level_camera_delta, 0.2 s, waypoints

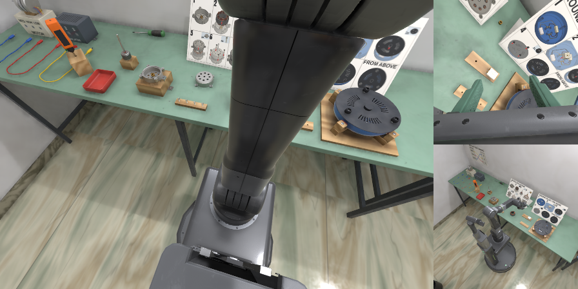R 283 327 549, 28 82 50, 75 -51 42, 75. Base. Camera 1432, 0 86 52, 100 0 0

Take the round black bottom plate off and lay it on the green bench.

R500500500 B500444501
